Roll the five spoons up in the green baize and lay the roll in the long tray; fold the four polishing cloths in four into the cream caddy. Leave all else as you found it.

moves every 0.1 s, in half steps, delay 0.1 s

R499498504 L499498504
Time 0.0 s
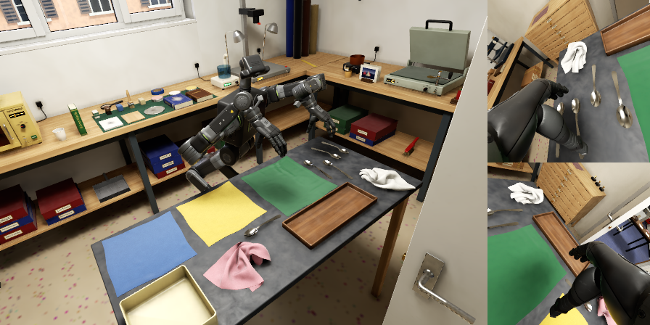C533 R518647504500600500586500448096t515488623i521606624m504606625r487607622l472604602e437647513 L582667569500600500415500552096t515512623i521394624m504394625r487393622l472396602e595633654

B500498495
B498493483
B496486467
L494496498 B495480451
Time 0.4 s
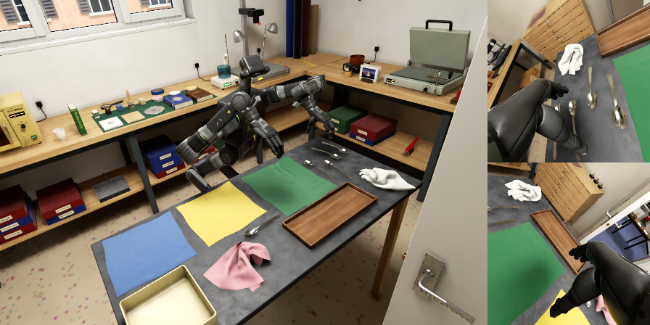C533 R513647502499600500584500445096t515488623i521606624m504606625r487607622l472604602e433648513 L579668565499600500416500555096t515512623i521394624m504394625r487393622l472396602e594633650

R493498497 B494475440
B493472433
B492472432
B492473434
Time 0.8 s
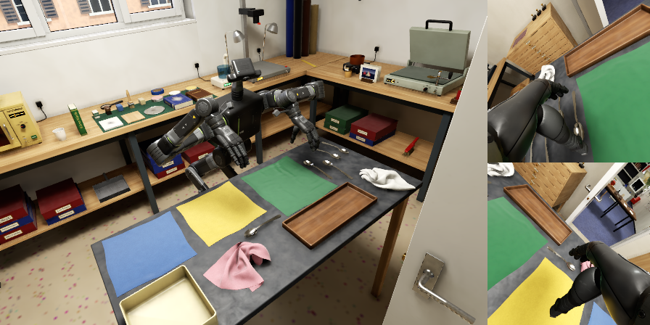C533 R477647490500600500572500431096t515488623i521606624m504606625r487607622l472604602e403648516 L553667540500600500428500569096t515512623i521394624m504394625r487393622l472396602e585633624

B493476440
B495481452
B497487467
B498493483
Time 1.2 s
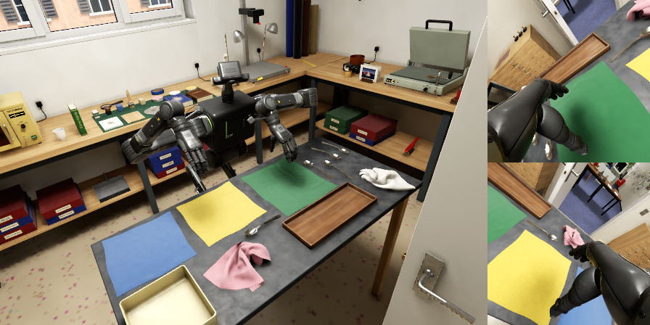C533 R444647487500600500560500420096t515488623i521606624m504606625r487607622l472604602e374647524 L528667524500600500440500580096t515512623i521394624m504394625r487393622l472396602e572633599

hold
hold
hold
hold
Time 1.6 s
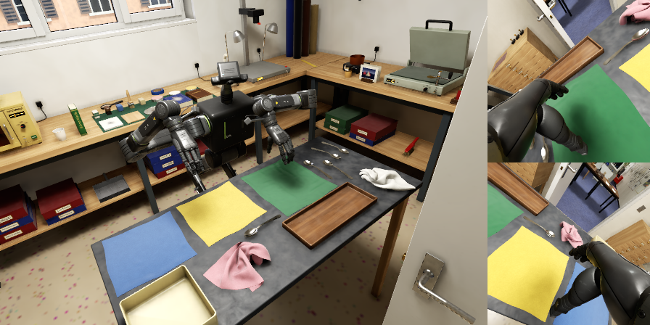C533 R442647487500600500559500419096t515488623i521606624m504606625r487607622l472604602e369647526 L526667522500600500442500581096t515512623i521394624m504394625r487393622l472396602e570633595

hold
hold
hold
hold
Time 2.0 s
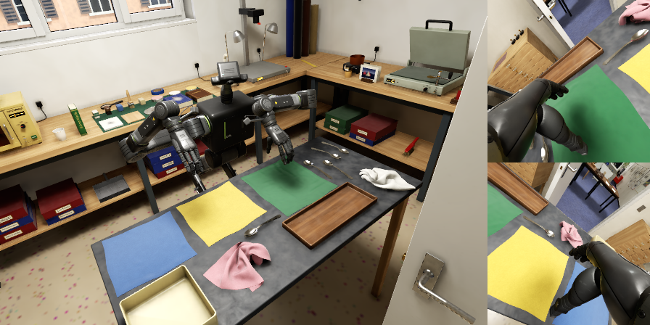C533 R441647487500600500559500419096t515488623i521606624m504606625r487607622l472604602e369648526 L525667522500600500442500581096t515512623i521394624m504394625r487393622l472396602e569633595

hold
Lr500504501
Li501500500m501500500r500524499l501512505
Li502500500m502500500r501558481l504543504
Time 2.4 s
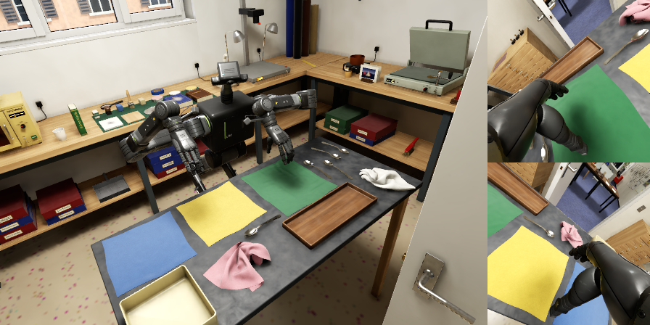C533 R441647487500600500559500419096t515488623i521606624m504606625r487607622l472604602e369647526 L525667522500600500442500581096t515512623i521394624m504394625r488395622l472396602e570633595

Lr502561455l507563481
Li502500500r503540449l506551455
Ll503524457
Ll500502476
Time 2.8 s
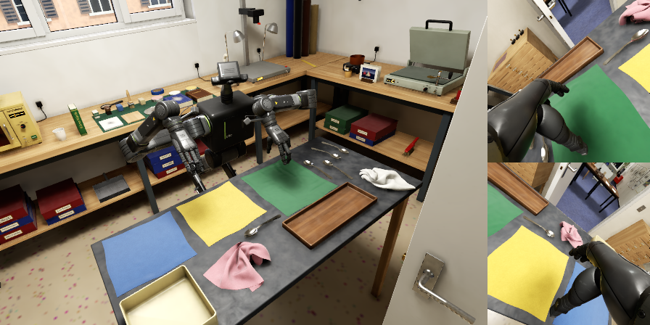C533 R441647487500600500559500419096t515488623i521606624m504606625r487607622l472604602e369648526 L525667522500600500442500581096t515512623i524395624m506394625r490460572l479462568e570633595

Ll500500494
Lr500500496l501500496
Rr500497501
Ri501500500m501500500r500476499l501488505 Lr500500498
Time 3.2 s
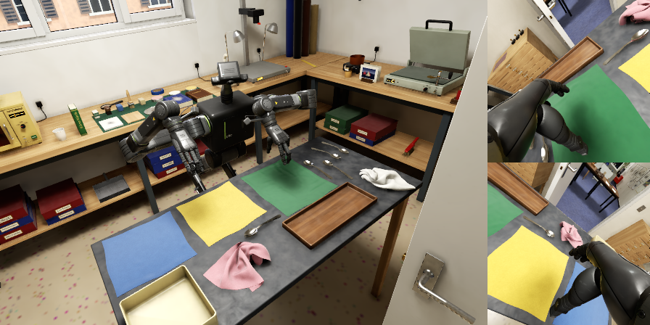C533 R441647487500600500559500419096t515488623i521606624m504606625r487607622l472604602e369648526 L525667522500600500442500581096t515512623i524395624m506394625r490460568l479462561e570633595

Ri502500500m502500500r501442481l504457504
Rr502439455l507437481 Lr500499500
Ri502500500r503460449l506448456
Rl503476456
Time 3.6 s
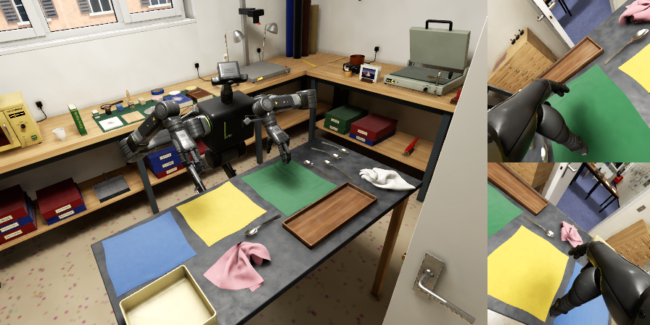C533 R441647487500600500559500419096t515488623i523605624m506606625r489544592l477550598e369648526 L525667522500600500442500581096t515512623i524395624m506394625r490460566l479461560e570633595

Rl501497476
Rl500502493
R501498503t500503501i500493501m500496500r500500496l500501496 Lt500496501i500507501m500504500
R506500500t500509501i500488501m500491500 L505498504500504500500t500491501i500512501m500509500
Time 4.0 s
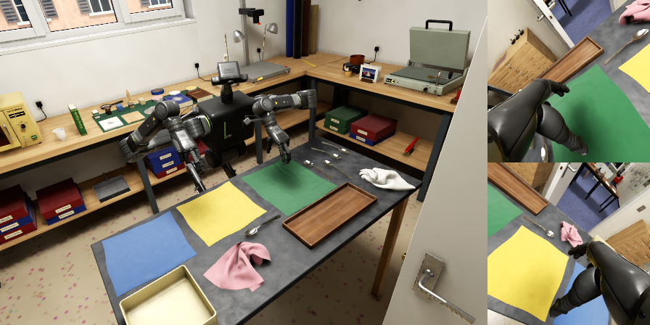C533 R441647487500600500559500419096t515488623i524604625m506606625r490540569l479539562e369648526 L525667522500600500442500581096t515512623i524396625m506394625r490460566l479461560e570633595

R514506497t500511501i500486501m500488500 L510500508500510500500t500489501i500514501m500512500
R525512490t500511500i500488500m500488500 L521504512500518500500t500487500i500512500m500512500
R538516484t500511500i500489500m500488500 L529506515500526500500t500488500i500511500m500512500
R548520482t500513500i500489500m500488500 L536508518500532500500t500487500i500511500m500512500
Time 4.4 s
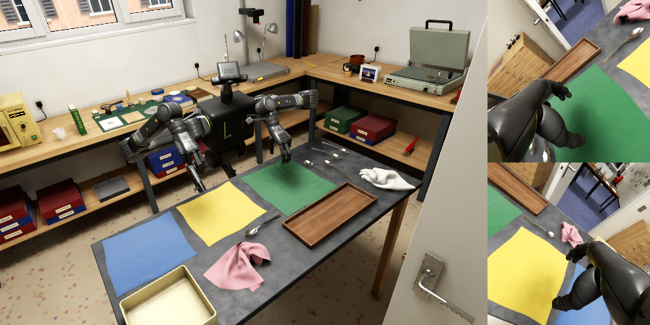C533 R444649485500600500559500419076t515500624i524589626m506593625r490540566l478539560e370647525 L528668523500600500449500586074t515499624i524411626m506407625r490460566l479461560e572634597

R551524479t500514500i500489500m501488500 L539510521499536502500t500486500i500511500m500512500
R552526477t500512500i500488500m501488500 L539510521499536502500t500487500i500512500m500512500
R552526477498498499500t500511500i500493500m500488500 L539510521498536499500t500489500i500507500m500512500
R552526477t500509500i500494500m500495500 L539508521498538499500t500492500i500506500m500505500
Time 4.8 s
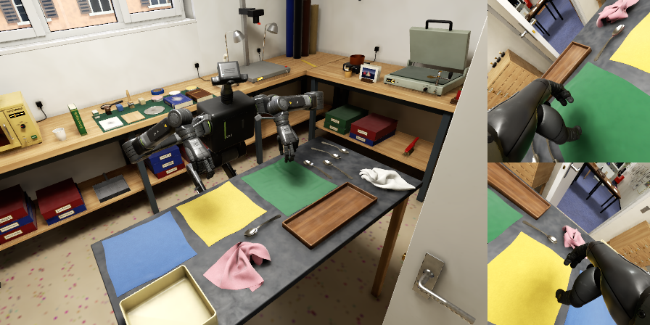C533 R454654480500600500559500419046t515515624i524575626m507578625r490540566l478539560e375646521 L535670527500600500470500596044t515483624i524425626m506422625r490460566l479461560e581639605

R551526479t500502500m500495500 L541510522500538500500t500498500m500505500
R553524477t500503500m500497500 L542510520500536500500t500498500
R553524477t500501500i500498500m500498500 L542510520500536500500t500496499i500504499m500504499r500500499l500500499e524522543
R553526477t501512498i499493499m500494499r500501498l501500498 L540510519499536502500t500501500i500501500m500501500r499500500
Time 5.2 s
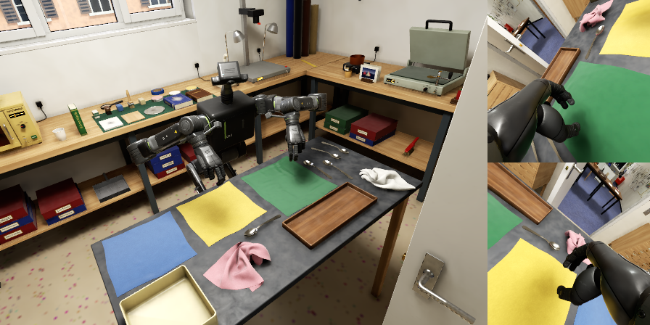C533 R466660475500600500560500420035t515521624i524571626m506571625r490540566l478539560e384646516 L544673530501600500499500600033t515477624i524430625m506429625r490460566l479461560e589646617

R552526477t500502500i500500499m500499500r500501500l501500500 L542510520499538502500t500496499i500502499m500502499
R552526477500498500500i500501500e537496482 L541510522500538500500t500501500i500499500m501500500
R552524477r500500501l500500501 L541510522500538500500i500499500
R552524477 L539510521500538500500t500501501
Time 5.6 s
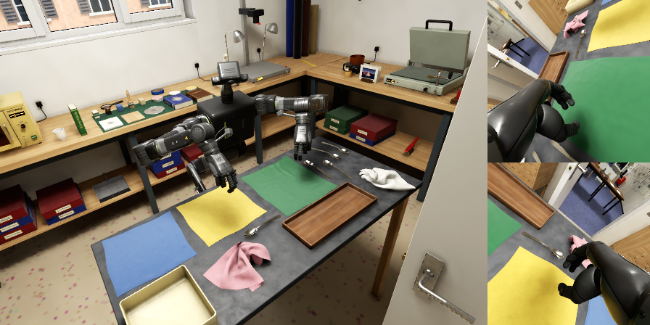C533 R475665470500600500560501420030t515525624i524569625m506570625r490540566l479539559e389646513 L551675534500600500521500598030t515476624i524431625m506430625r490460566l479461559e592650622

R553526479 L540510519500536500500r501500500
R553526477 L540510519500536500500
R552526477 L540510519500536500500
R552526477 L541510522500538500500e503512510
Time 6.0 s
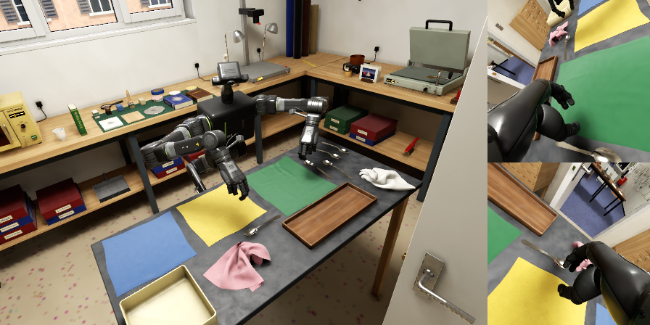C533 R487672464500600501560501420032t515523624i524570625m506570625r490540566l479539560e400646508 L560678537500600500548500588032t515477625i524430625m507430625r491460566l479461559e594656627

R552526477498498499500 L541510522500538500500e502510507
R552526477 L539510521500538500500l500500501e500510500
R552526477 L538512519500538500500e499512497
R549526478 L538510519500536500500
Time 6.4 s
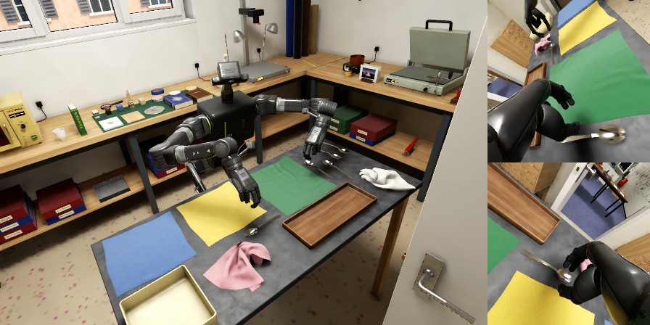C533 R496677460500600500561500421032t515523624i524570625m506570625r490540566l479539560e407647506 L567680541500600500566500575032t515477625i524430625m507430625r491460566l479461560e594657629

R546528481 L536514518500532500500
R536532484 L529520515500526500500
R526534488 L519526511500520500500
R513534494 L511530506501512498500
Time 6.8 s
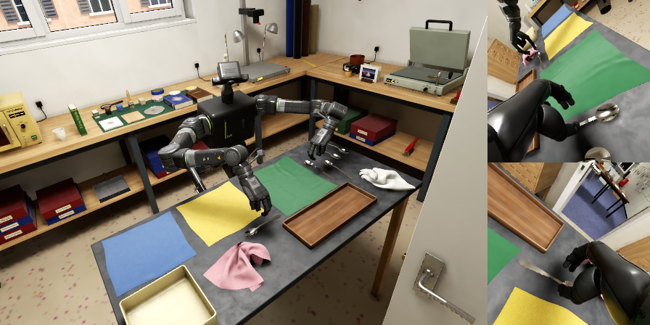C533 R504683455500600500561500421032t515523624i524570625m506570625r490540566l479539560e416649505 L574683543499600500580501560032t515477625i524430625m507430625r491460566l479461560e594660628

R504530500 L503530503
R500522500 L499522502
R499512502 L499514504500500500500
R499506502
